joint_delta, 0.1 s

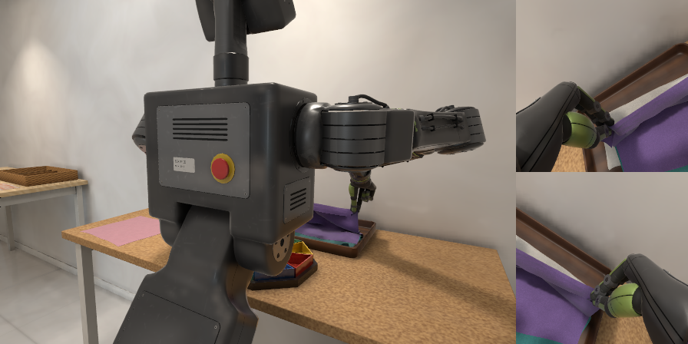R joints 93 30 -108 90 -129 53 -100, 604 -94 112, 7 9 -99, 100 1 7, 0, tips 15 42 125, 23 46 124, 6 51 127, -10 43 56, -22 42 51. L joints 55 23 -51 88 30 -76 47, 612 97 108, 6 -10 -99, -100 1 -6, 0, tips 14 -39 125, 24 -48 125, 7 -49 127, -10 -43 56, -22 -42 51. Torso joints 415. Base. Camera -444 -347 386, 84 52 -14, 52 -85 1

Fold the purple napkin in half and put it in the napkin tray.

R508492505471526493471500t506537479i494486492m497478486r500500500l501499501 L518489504474508502486501t506461479i493517492m497519488r500500500l500500500 B500500500
